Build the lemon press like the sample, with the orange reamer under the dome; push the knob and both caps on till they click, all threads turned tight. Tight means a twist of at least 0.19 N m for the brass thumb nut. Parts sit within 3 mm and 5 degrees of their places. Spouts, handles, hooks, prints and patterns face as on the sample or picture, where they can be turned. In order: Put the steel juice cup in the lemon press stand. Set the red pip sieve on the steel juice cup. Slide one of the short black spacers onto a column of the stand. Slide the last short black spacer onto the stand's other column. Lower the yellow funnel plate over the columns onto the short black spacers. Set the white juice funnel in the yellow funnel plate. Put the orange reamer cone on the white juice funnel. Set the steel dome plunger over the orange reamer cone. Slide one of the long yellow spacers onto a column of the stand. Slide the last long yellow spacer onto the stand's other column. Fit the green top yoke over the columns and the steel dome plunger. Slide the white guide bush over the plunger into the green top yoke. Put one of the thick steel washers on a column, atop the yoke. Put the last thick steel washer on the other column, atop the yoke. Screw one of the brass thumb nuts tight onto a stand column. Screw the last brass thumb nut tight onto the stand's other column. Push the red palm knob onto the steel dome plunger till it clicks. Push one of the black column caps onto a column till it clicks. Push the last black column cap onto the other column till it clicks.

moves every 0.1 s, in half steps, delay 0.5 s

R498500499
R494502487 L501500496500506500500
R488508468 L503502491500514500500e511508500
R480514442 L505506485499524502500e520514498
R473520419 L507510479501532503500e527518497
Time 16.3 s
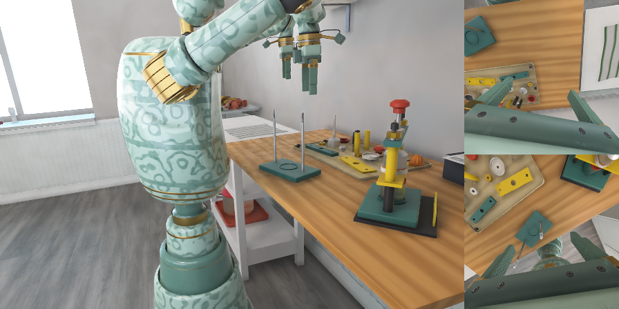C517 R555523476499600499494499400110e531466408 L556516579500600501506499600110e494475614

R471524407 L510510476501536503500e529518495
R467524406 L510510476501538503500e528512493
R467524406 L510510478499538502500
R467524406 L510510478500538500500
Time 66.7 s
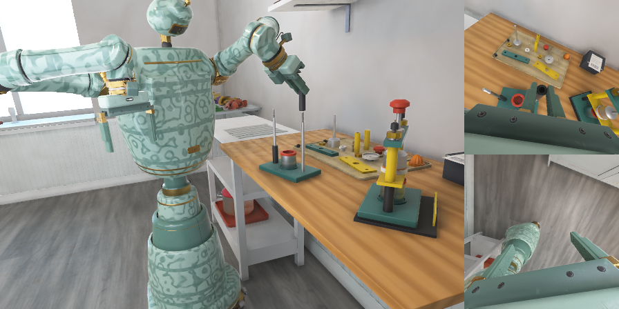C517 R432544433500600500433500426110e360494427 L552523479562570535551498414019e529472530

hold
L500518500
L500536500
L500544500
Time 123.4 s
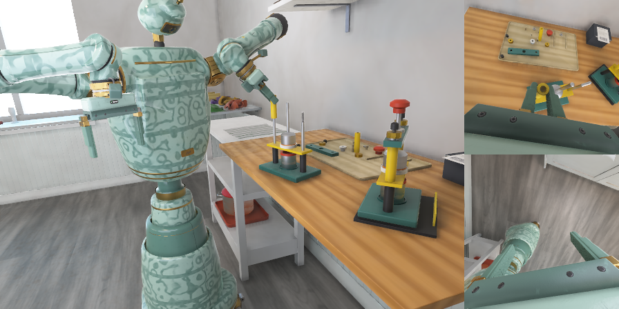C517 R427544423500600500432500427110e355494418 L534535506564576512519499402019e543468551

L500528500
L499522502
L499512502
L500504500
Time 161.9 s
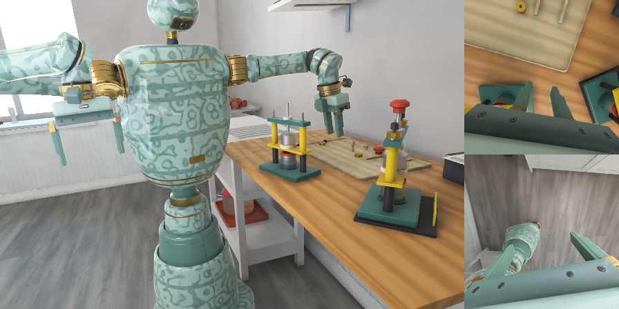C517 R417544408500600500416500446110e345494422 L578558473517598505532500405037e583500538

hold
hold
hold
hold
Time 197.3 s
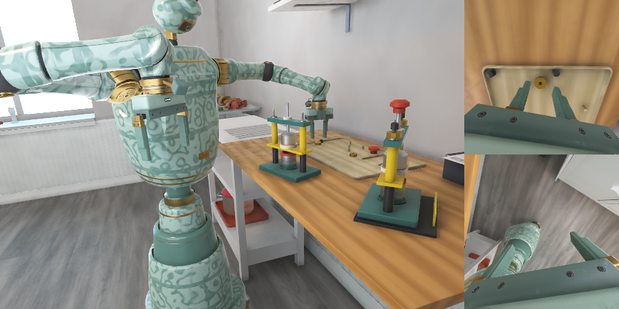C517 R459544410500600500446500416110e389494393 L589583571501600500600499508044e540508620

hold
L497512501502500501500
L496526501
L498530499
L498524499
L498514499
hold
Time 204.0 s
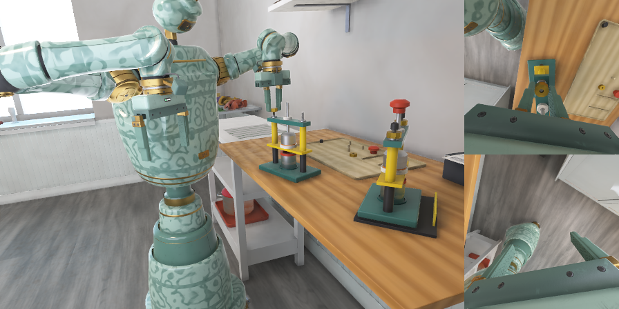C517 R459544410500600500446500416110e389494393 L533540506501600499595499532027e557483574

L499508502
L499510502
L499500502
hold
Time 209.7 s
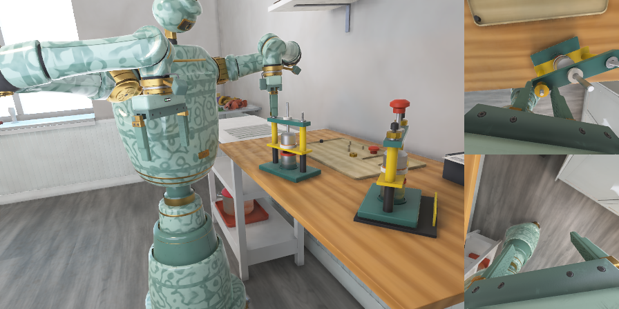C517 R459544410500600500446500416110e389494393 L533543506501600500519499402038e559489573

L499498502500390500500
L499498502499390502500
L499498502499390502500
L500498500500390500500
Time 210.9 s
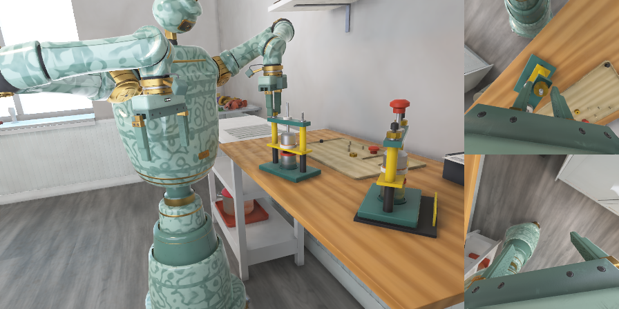C517 R459544410500600500446500416110e389494393 L533543506500600500547500588038e550465573

L500500500500440500500
L500500500
hold
hold
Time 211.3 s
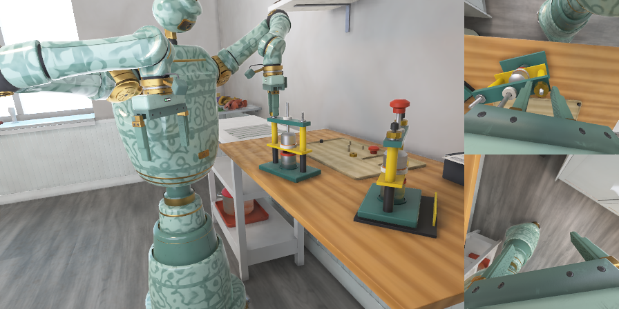C517 R459544410500600500446500416110e389494393 L533542506500600500467500594038e545456571

hold
L498498499500500500462
hold
hold
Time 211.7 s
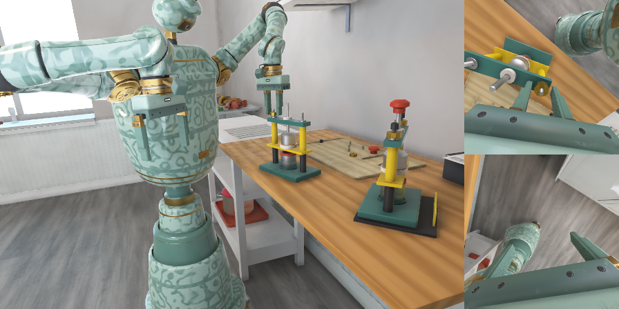C517 R459544410500600500446500416110e389494393 L533543506501600500435501576038e542453569

L499500502
hold
L499500502500530500500
L499500502500574500500
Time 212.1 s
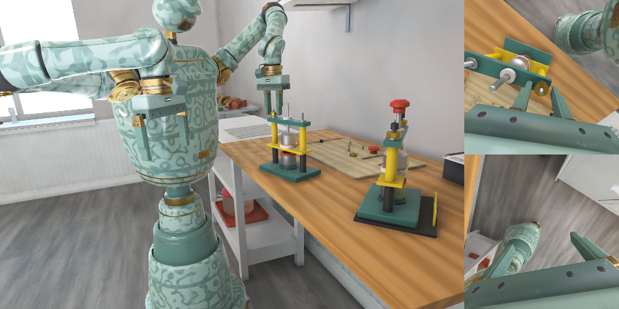C517 R459544410500600500446500416110e389494393 L533542506501600500435501576027e542453569

L499500502500600500500
L497500501500608500500
L497500501500610500500
L497500501500612500500
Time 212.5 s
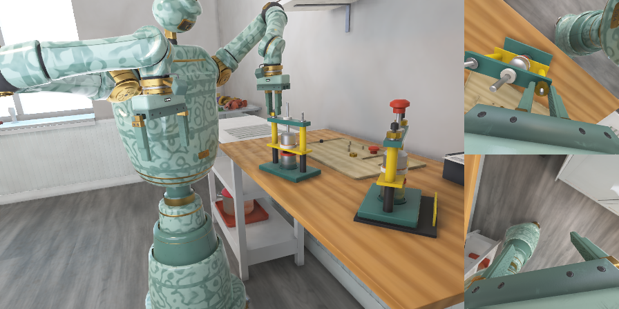C517 R459544410500600500446500416110e389494393 L533542506501600499442501581027e543454570

L497500501500610500500
L497500501500610500500
L499500504500610500500
L499500504500610500500
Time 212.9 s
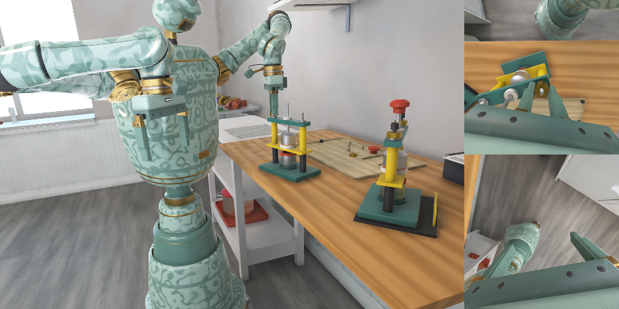C517 R459544410500600500446500416110e389494393 L533542506500600499515501599027e549463572

L499500504501610498500
L499500504500612500500
L499500504500612500500
L499500504501610498500
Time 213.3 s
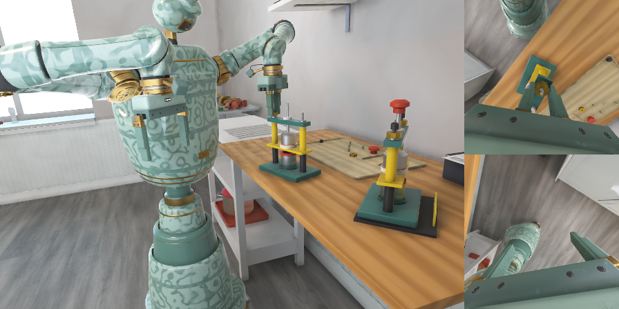C517 R459544410500600500446500416110e389494393 L533542505500600500583500556027e553472573

L499500502500610500500
L499500502500610500500
L499500502498610499500
L499500502500610500500
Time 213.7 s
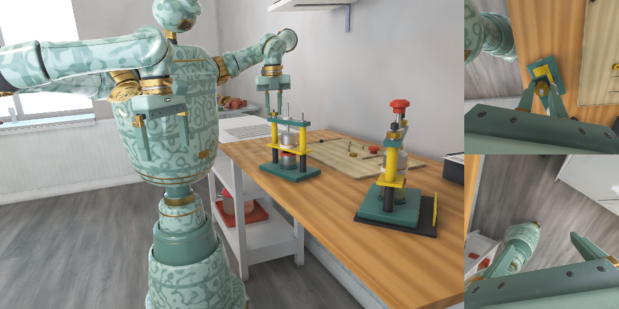C517 R459544410500600500446500416110e389494393 L533543505500600500597500477027e556480574

L499500502500610500500
L499500502498610499500
L499500502498610499500
L500500500500610500500
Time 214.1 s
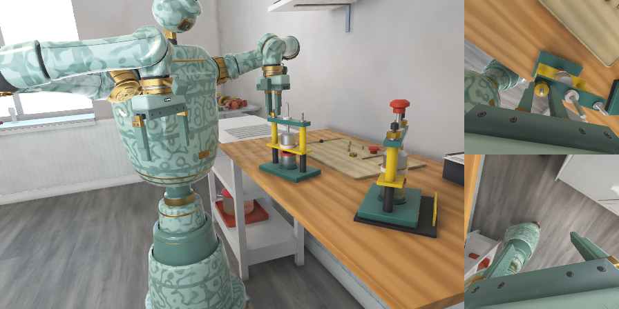C517 R459544410500600500446500416110e389494393 L532543505500600500549500413027e558487573

L500500500500610500500e505544493
L500500500498610499500
L500500500498612499500
L498500499500612500500
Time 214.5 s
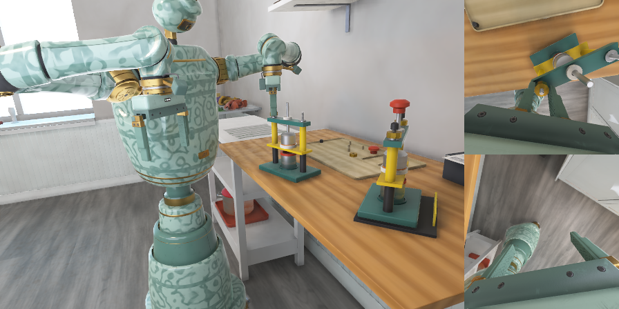C517 R459544410500600500446500416110e389494393 L532543506501600500470500405027e560495572

L498500499500610500500
L498500499500610500500e499518496
L498500499500610500500e499508496
L498500499500610500500e501506498
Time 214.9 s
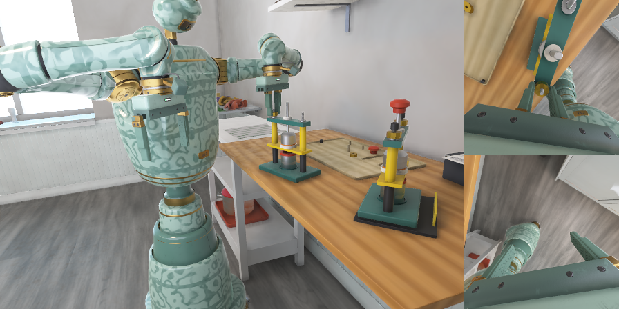C517 R459544410500600500446500416110e389494393 L532543506501600500410501457027e560504570

L496500499500610500500
L496500499500610500500
L496498499500582500500
L496498499500538500500
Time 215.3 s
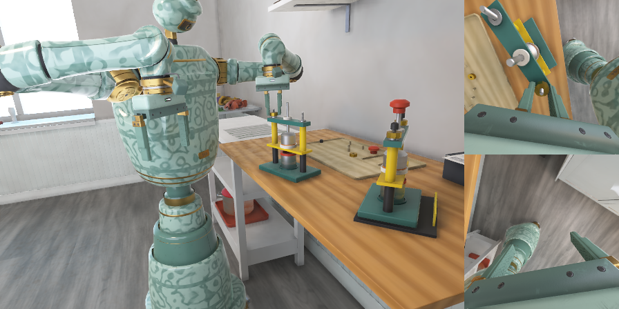C517 R459544411500600500446500416110e389494393 L533543506501600500407501537027e560508569

hold
hold
L496498501500498500511
hold
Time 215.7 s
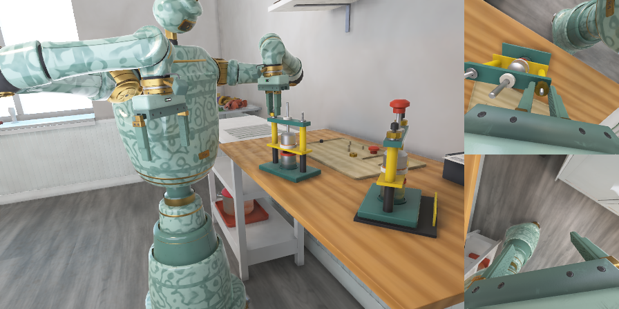C517 R459544410500600500446500416110e389494393 L533543506501600500457501590027e560513568

hold
L500500500
L500500500500490500500
L500500500499452502500
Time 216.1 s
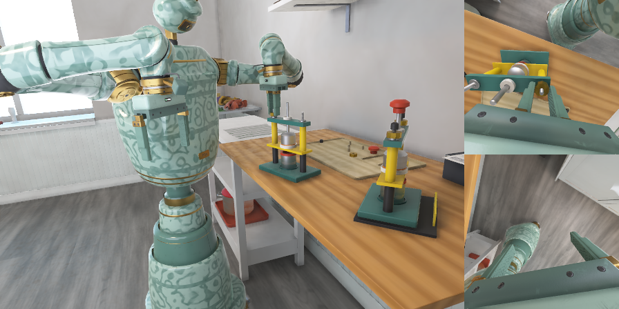C517 R459544410500600500446500416110e389494393 L532543506501600500461501592038e560513567

L499500502499412502500
L499498502500394500500
L500498500500390500500e501464509
L500498500500390500500
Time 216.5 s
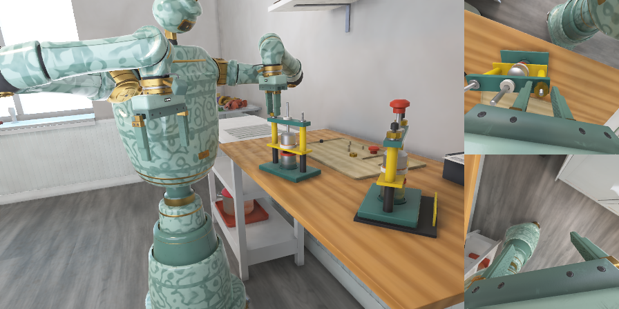C517 R459544410500600500446500416110e389494393 L532543505501600500458501591038e560513567

L499500502500392500500
L499500502500392500500
L500498500500392500500
L500498500500392500500
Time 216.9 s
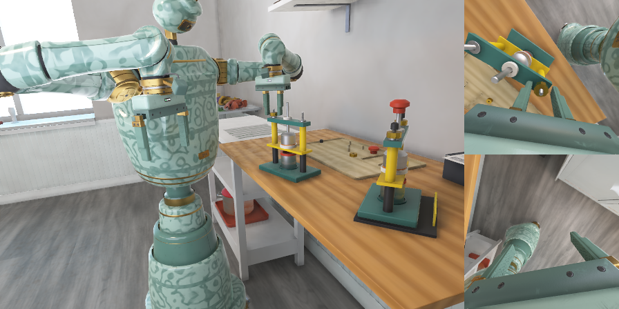C517 R459544410500600500446500416110e389494393 L532543506500600500408501540038e560505570

L500498500498392499500
L497498501498392499500
L497498501500392500500
L500500500500392500500
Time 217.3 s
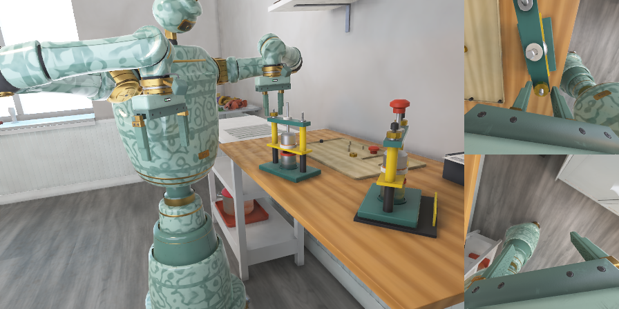C517 R459544410500600500446500416110e389494393 L532543506500600500408500461038e560497572

L500500500500392500500
L499498502499392502500e492470504
L499498502499392502500
L500498500500392500500
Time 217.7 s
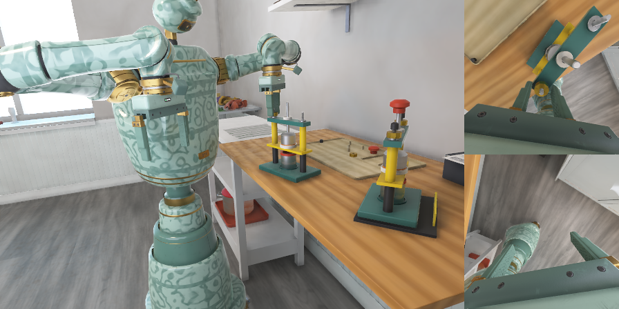C517 R459544410500600500446500416110e389494393 L532543506501600499464500407038e559489573

L500500500500392500500
L500498500500392500500
L499498502500392500500
L499498502500390500500
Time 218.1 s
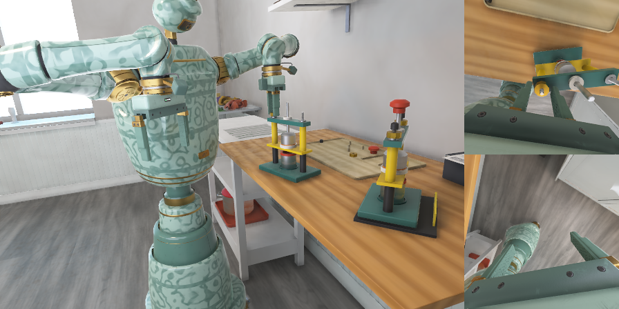C517 R459544410500600500446500416110e389493393 L532543506501600499543499410038e557482574

L498500499499390502500
L498500499499392502500
L500498500500392500500
L499498502500392500500
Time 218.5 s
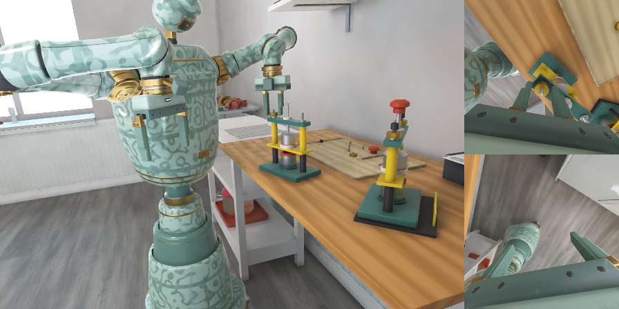C517 R459544410500600500446500416110e389494393 L533543506501600500595499469038e554474573

L499498502500392500500
L500498500500392500500
L500498500500392500500e481474493
L500498500500392500500e494492500
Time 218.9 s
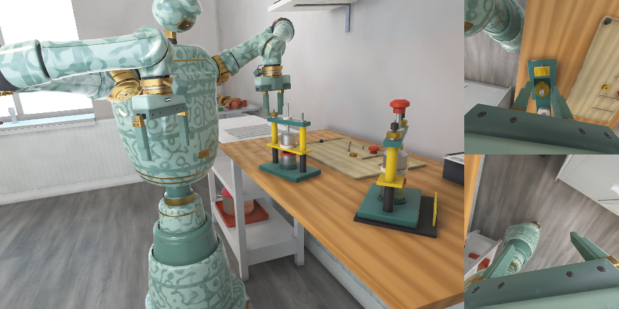C517 R459544410500600500446500416110e389494393 L533543506501600500588500548038e551465572

L499500502498392499500e494492500
L499500502498392499500
L499500502500402500500
L498498499500440500500
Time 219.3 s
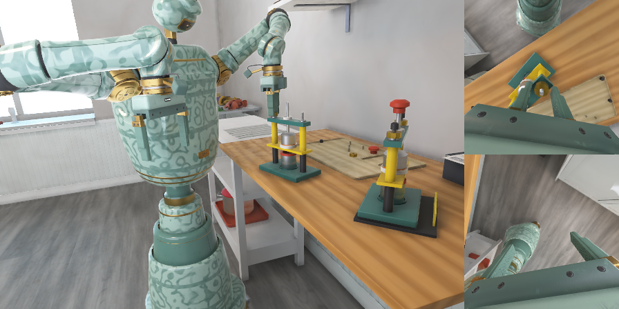C517 R459544410500600500446500416110e389494393 L532542506501600500526500597038e546458570

hold
hold
hold
L500500500500500500462
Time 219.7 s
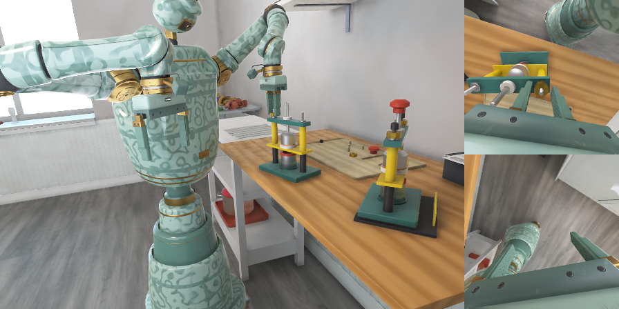C517 R459544411500600500446500416110e389494393 L533543506501600500451501587038e542453569

hold
hold
hold
L500500500500512500500
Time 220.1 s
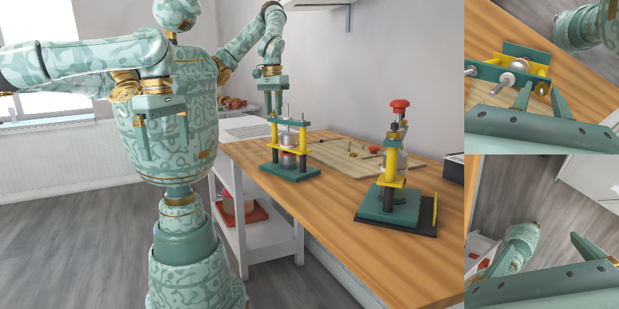C517 R459544410500600500446500416110e389494393 L533543506501600500443501582038e541452568

L500500500500552500500
L499500502500590500500
L499500502500606500500
L499500502500610500500
L500500500500610500500
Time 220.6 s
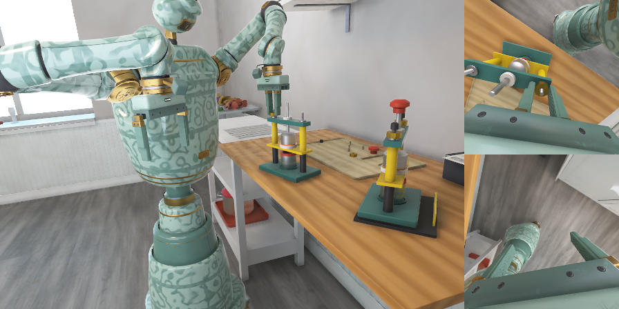C517 R459544410500600500446500416110e389494393 L533543506501600500444501583027e542453569

L500500500500610500500
L499500502500610500500
L499500502500610500500
L499500502501610498500
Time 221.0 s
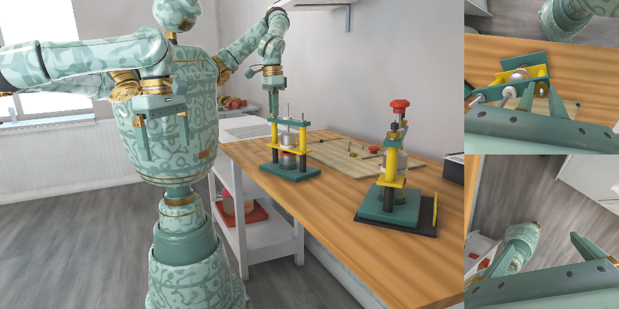C517 R459544410500600500446500416110e389494393 L533543506501600499505501600027e548461572

L499500502501612498500
L500500500501610498500
L500500500501610498500
L499500502501610498500
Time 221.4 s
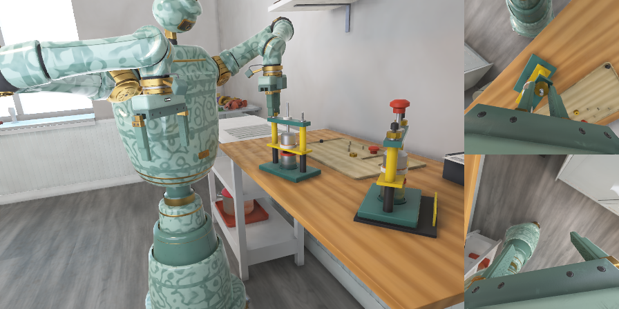C517 R459544410500600500446500416110e389494393 L533543506500600499577500564027e553470573

L499500502501610498500
L499500502499610497500
L499500502499610497500
L499500502499610497500
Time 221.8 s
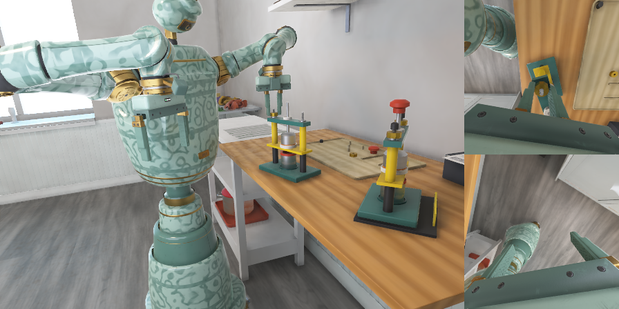C517 R459544410500600500446500416110e389494393 L533543506500600500599500487027e556478574

L500500500498610499500
L500500500498612499500
L499500502498612499500
L499500502498610499500
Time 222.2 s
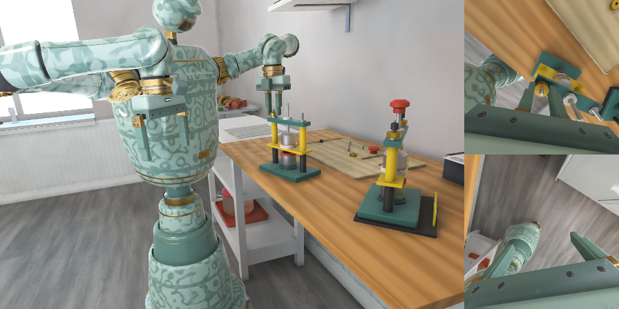C517 R459544410500600500446500416110e389494393 L533543506500600500558500419027e558486573

L499500502498610499500
L499500502498610499500
L499500502498610499500
L499500502500610500500e501548490
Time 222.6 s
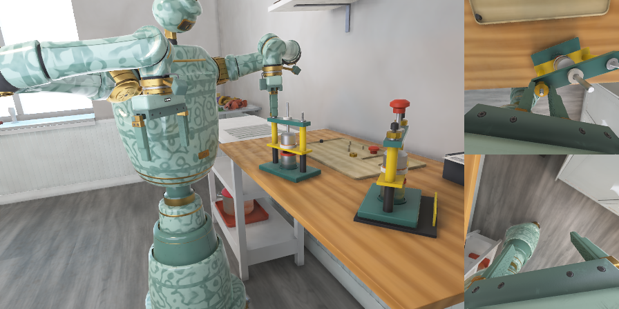C517 R459544410500600500446500416110e389494393 L533543506501600500479500402027e559493572

L499500502500610500500
L499500502500610500500
L499500502499610502500e499516497
L499500502499610502500e499506502
